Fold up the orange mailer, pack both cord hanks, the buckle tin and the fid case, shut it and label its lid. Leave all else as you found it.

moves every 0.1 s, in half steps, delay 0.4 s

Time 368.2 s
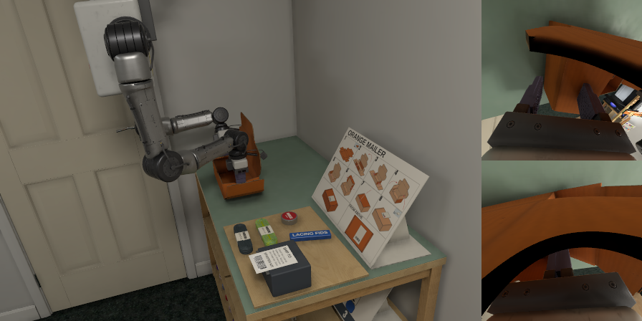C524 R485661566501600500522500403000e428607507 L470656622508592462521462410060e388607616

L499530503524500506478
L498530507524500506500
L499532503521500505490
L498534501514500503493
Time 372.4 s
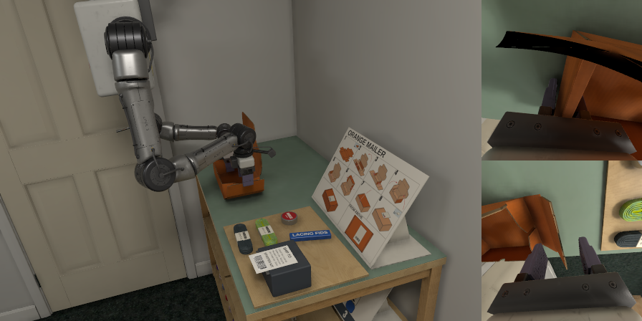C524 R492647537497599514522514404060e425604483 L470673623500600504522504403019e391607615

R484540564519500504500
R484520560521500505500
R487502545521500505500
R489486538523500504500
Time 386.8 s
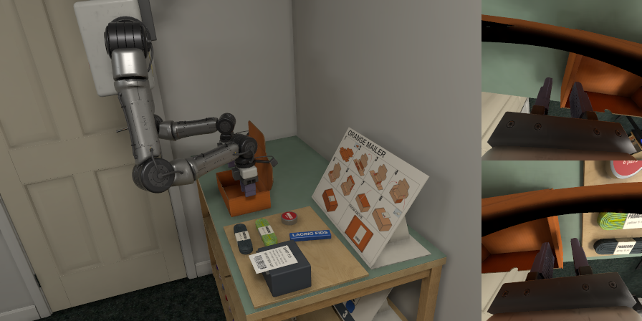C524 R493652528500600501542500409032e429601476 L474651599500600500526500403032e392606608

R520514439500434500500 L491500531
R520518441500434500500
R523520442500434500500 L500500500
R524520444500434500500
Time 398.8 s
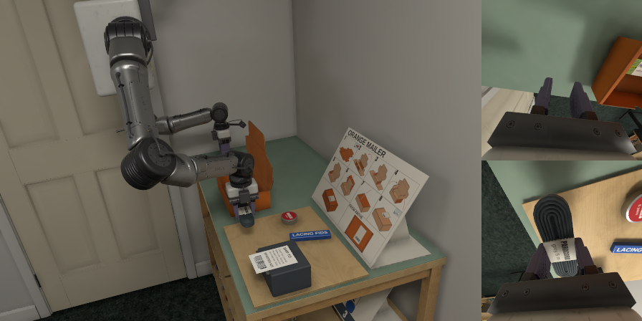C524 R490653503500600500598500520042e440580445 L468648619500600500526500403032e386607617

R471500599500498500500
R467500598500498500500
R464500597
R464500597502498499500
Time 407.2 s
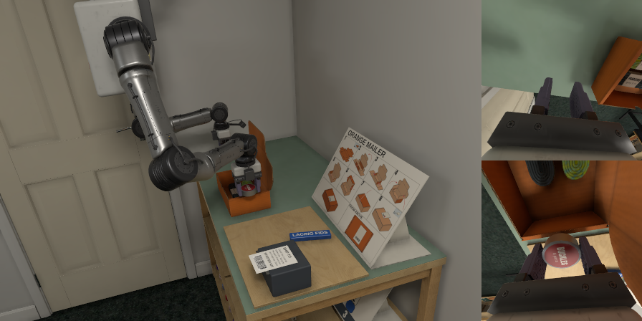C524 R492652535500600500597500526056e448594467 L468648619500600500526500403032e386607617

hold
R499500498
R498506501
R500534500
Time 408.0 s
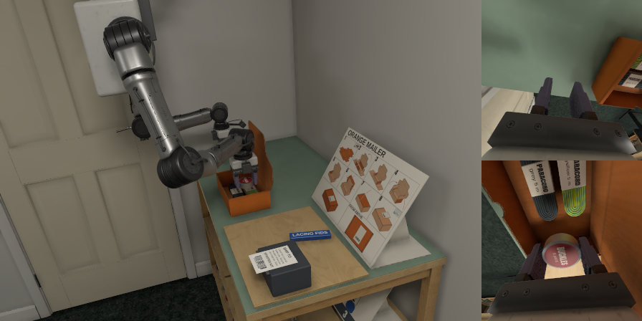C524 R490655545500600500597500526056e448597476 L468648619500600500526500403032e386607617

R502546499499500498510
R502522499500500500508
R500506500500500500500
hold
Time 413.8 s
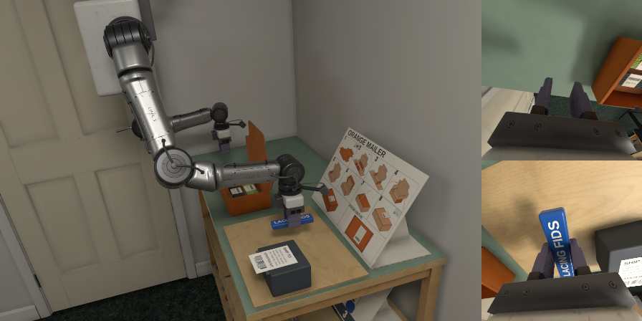C524 R520654481501600500523500403029e440592460 L468648619500600500526500403032e386607617

R451494591502468499500
R454496594503466501500
R460496597501466502500
R469498599500468500500
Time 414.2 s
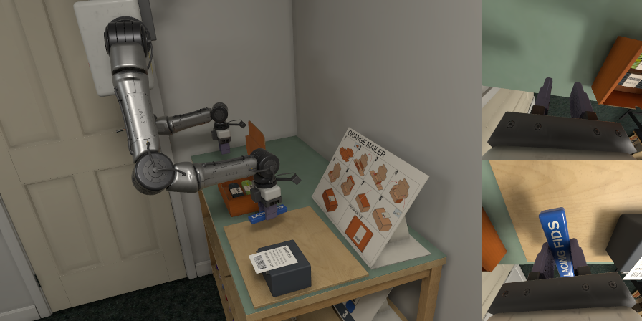C524 R505652496500600500549500413029e433593459 L468648619500600500526500403032e386607617

R474500600500468500500
R481500601500466500500
R485500602500466500500
R485500602500468500500e522522564
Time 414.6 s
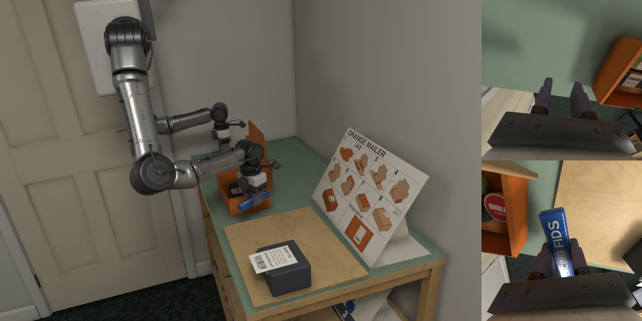C524 R495651517500600500569500428029e433596466 L468648619500600500526500403032e386607617

R484500600501468502500e521518567
R484502600503468501500
R486502597502470499500
R488500586500474500500
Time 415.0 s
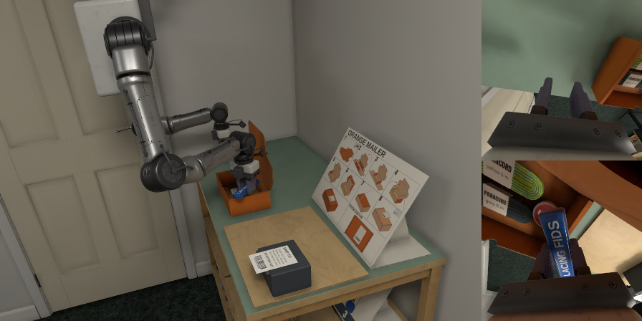C524 R490652539500600500585500448029e438601479 L468648619500600500526500403032e386607617

R489498568500478500500
R495500538500488500500
R498500511500496500500
hold
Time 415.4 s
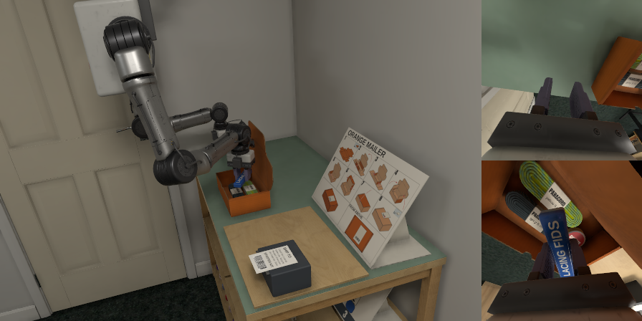C524 R487652561500600500595500469029e444603494 L468648619500600500526500403032e386607617

hold
R499528498
R499554498
R499560498
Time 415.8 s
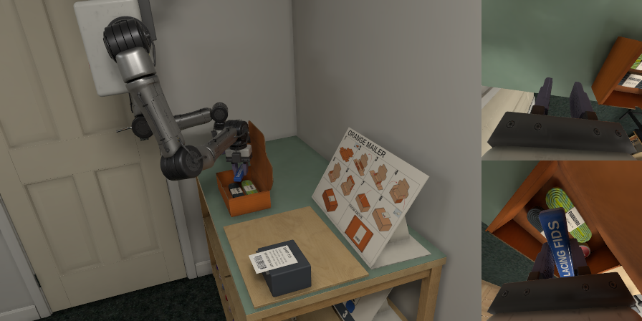C524 R486652568500600500597500477029e445604498 L468648619500600500526500403032e386607617

R499556498
R499548498
R499536498500500500510
R500518500500500500508
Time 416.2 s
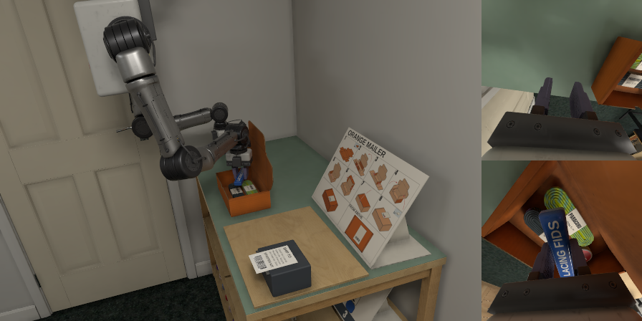C524 R486660568500600500597500477029e444604499 L468648619500600500526500403032e386607617

hold
hold
R502494499
R502470499
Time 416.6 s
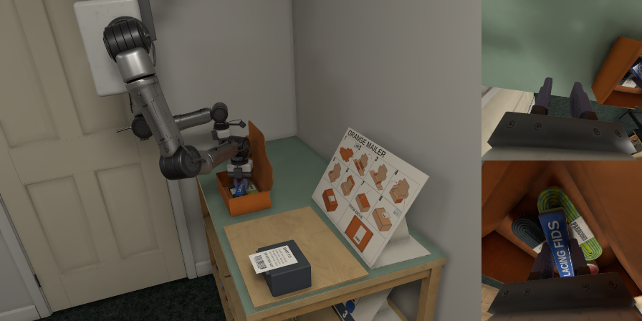C524 R486669568499600500597500477029e444604500 L468648619500600500526500403032e386607617

R500440500
R500418500
R502412493502500499507 L501498497500504500512
R508430465506494500500 L507484491496526495500
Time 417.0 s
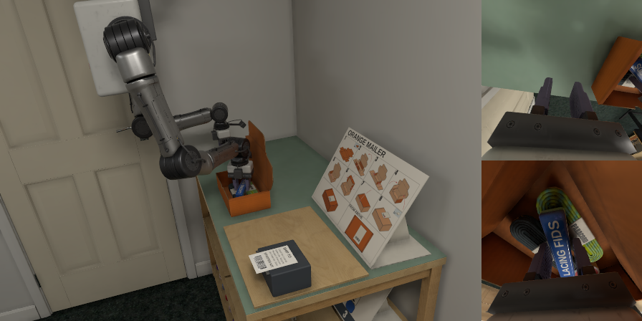C524 R486668568500600500597500477037e444604500 L468648619500600500526500403032e386607617

R516454434511486500500 L512470481493550488500
R519464420513482499500 L512464476492558486500
R519462416513482499500 L512464476492560486500
R520462418515482499500 L513466478492560486500
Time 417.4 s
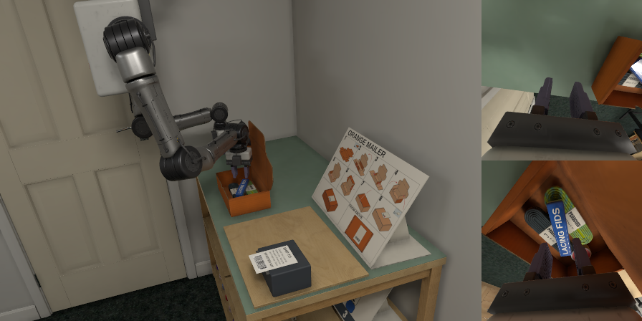C524 R486650566500600502598500478037e445603493 L468648618500600500522500402032e387607619

R518462418515482501500 L513466478492560484500
R518462418513484501500 L515466477492560484500
R521462419515482499500 L516468479492560486500
R526462422515482499500e497450424 L521470483492560486500
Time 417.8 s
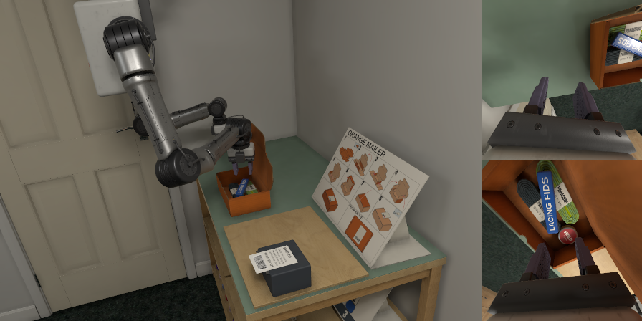C524 R490642549500599511600501491044e446597473 L471640613510599492478494403044e387607629

R534462427515480499500e501452435 L527472486492560486500
R552464457517478500500 L543470490492560486500
R570468488519478499500 L561468492491558486500
R573476513516482498500 L570472499493552488500
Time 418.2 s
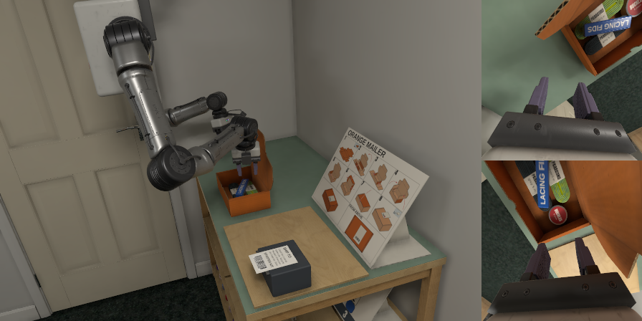C524 R495633531498598522600501505044e446586454 L474632609515597481436495424044e392606639

R557484521511486500500 L563482502494542489500
R529492515 L535492502495524493500
R508498505502498499500
R497502499 L497502499
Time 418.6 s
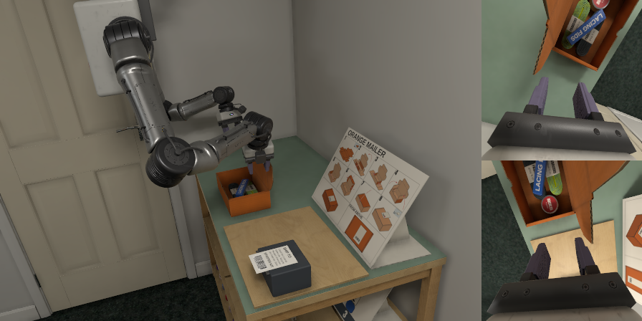C524 R507626524494594534598498521044e453581451 L485626606514594468408500460044e407603648

hold
R501506504500500500480 L502506499501500502480e499502492
R499534515499500503500 L507534489500500504500e502506482
R498562529498502505500 L511562479498500505500e506506476
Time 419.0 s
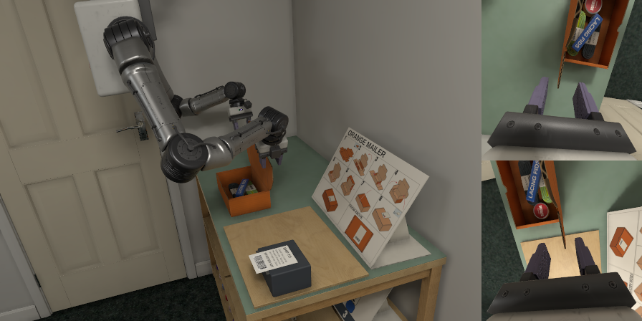C524 R513624526492592537597498526044e456581454 L492624607512593464403503474044e412601650

R497566531498502507500 L512564481500500504500e509504477
R498552524498500505460 L509550484500500504470e507502480
R501528513 L505528490
L501510497
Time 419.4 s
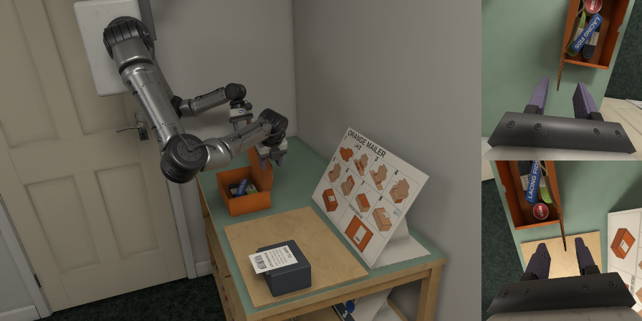C524 R513630528491593537597499526044e457584458 L493630605510593464403501474035e412602647

hold
L500500500
R499500498
R499500498500502500500 L500500500500498500500
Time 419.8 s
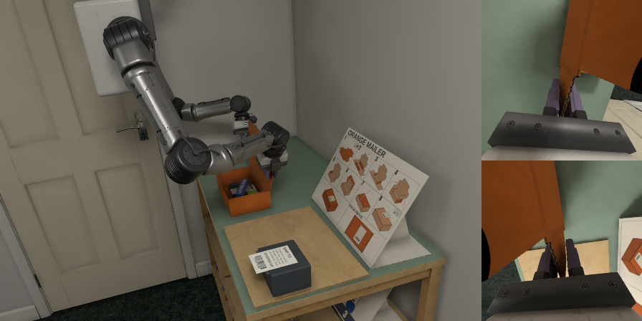C524 R513639533488593536597503525008e457587463 L494639602508593463403498475003e413602644

R497498497500514500500 L496500500500486500500
R492496497500526500500 L493498498500474500500
R489498498500530500500 L490498497500470500500
R491498499500532500500 L490500497502468499500
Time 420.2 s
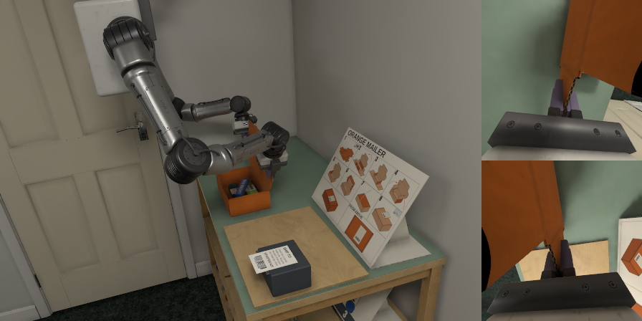C524 R513639533489593536597502525002e457587463 L495639602508593463403498474002e413603644

R491500499500534500500 L490500497502466499500
R489500500499534498500 L490500495502466499500
R489500500501536497500 L489500493501464497500
R487500501501538497500 L489500493501462497500
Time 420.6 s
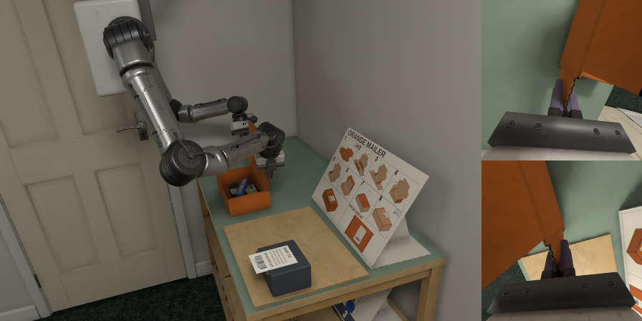C524 R511638533496593537600502506002e451589461 L493638601515593466410498457002e408604640

R487500501501538497500e457520510 L491502493501462497500
R488500502501538497500 L491502493501462497500
R487500505503540497500 L490502491500460496500
R486500503502540495500 L489502489500460496500e462502446
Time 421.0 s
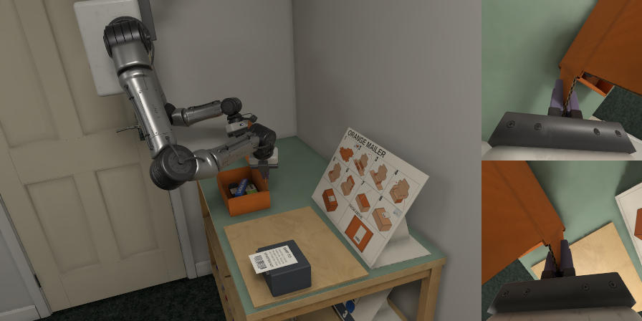C524 R509638533507593537598500480002e444591461 L491638600524593472425500434002e401606634

R485502506504542494500 L489502489500458494500
R485502506504542494500 L491502488500458494500
R486502508504542494500 L491502488499458492500
R488502507506542493500 L491502486499458492500
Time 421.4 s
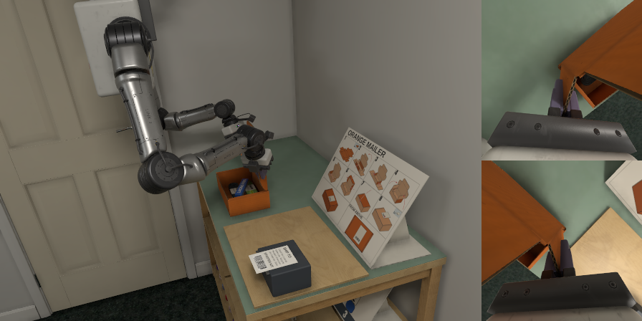C524 R506639533521592534588498452002e434595464 L489639598534592481447502415002e393608624

R488504507506542493500 L492504486498458490500
R486504509508542493500 L493504488498458490500
R486504509508542493500 L493504488498458490500e476488447
R489504511510540492500 L495504487496460489500e483492472
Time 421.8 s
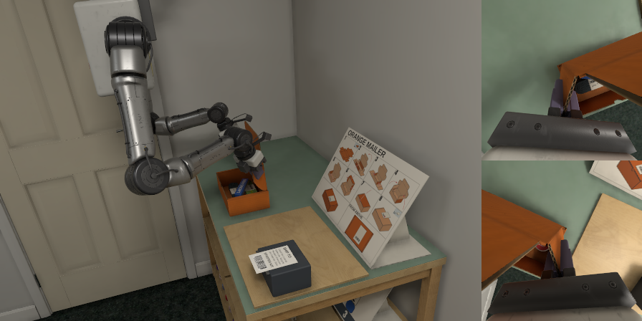C524 R503639535535590527568496426002e421600472 L487639595543590493477504403002e386607611

R489504511510538492500 L496504489496462489500e490498495
R491504510510536492500 L496504489498464488500e494500507
R491506505508522488500 L495506493499478485500e489502515
R489508500507506485500 L492506497503492484500e481502522
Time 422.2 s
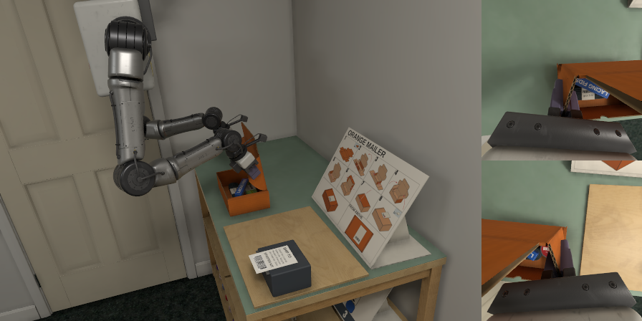C524 R500640537547586518540497408002e409604484 L485640592550586507510502401002e381604600

R486510497506500483500 L488508496506498481500
R486512497507500478500 L486512497505500479500
R486514497507500478500 L486514497506500476500
R488514496506500476500 L488512496506498476500
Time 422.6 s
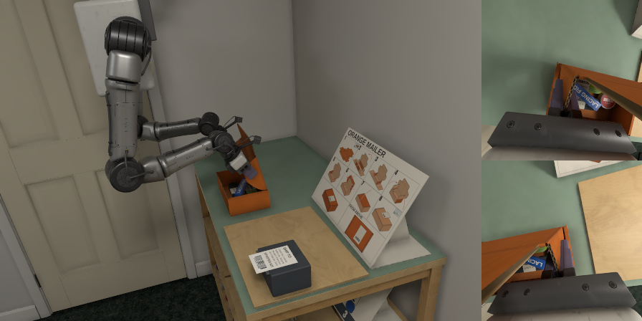C524 R498641538558581513520501402002e399603492 L484641590557581516530498405002e378604603

R488514496507500478500 L489512498506498476500
R486514497507500478500 L489514498506500476500
R488516496508500476500 L489514500506500476500
R489516498509500477500 L489514500506498476500e482492492
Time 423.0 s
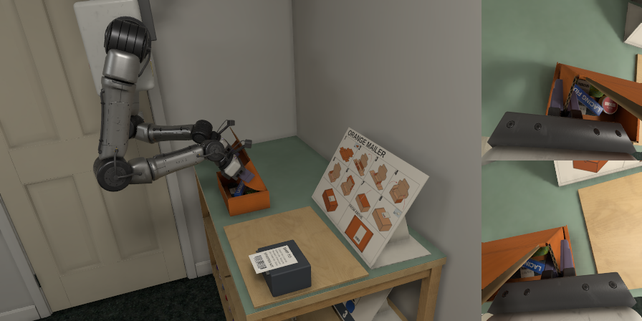C524 R495643537570569516520502402002e390601492 L481644590569570520530498405002e371603604

R490516497507500478500 L491514499506498476500e487494494
R491516499507500478500 L491514499505498479500
R493512498 L496510500504498488500
L497504499500500496500
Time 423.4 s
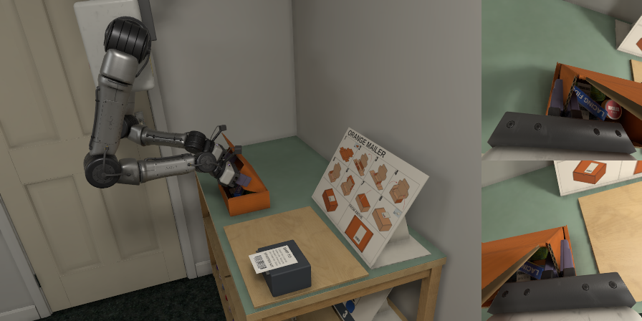C524 R493646537581555519521503402002e382598497 L479647589580555523529497404002e366602603

R497502499500500500500 L500500500
hold
hold
R500502500501500502518
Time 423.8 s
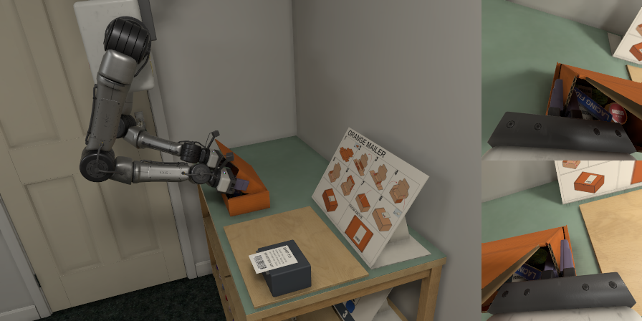C524 R491649536588544521521503402002e379597503 L477649589586544524529496404002e365601603

hold
hold
hold
hold
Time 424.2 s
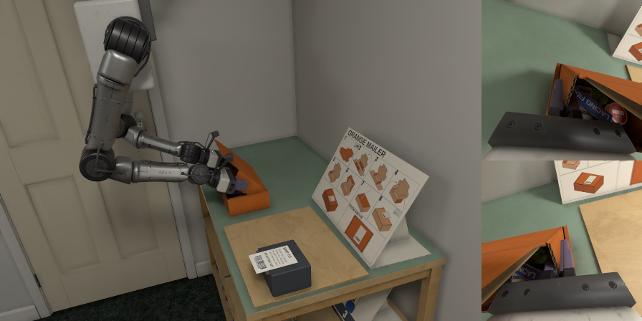C524 R491649536588544521521503402002e379597503 L477649588587544524529496404002e365601603

hold
R497498499
R479490495
R456480491500502500500
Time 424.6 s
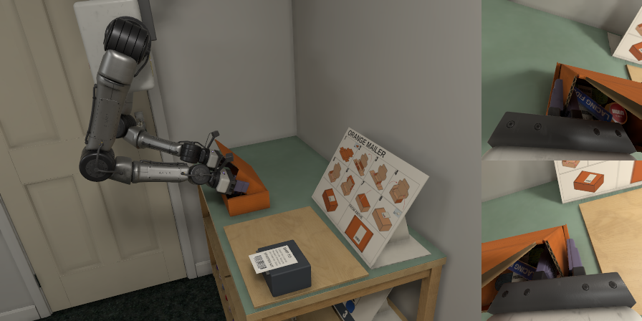C524 R491649536587544521521504402020e379597503 L477649589586544524529496404002e365601603

R435470486
R432466479
R473474450
R517488427498498501500
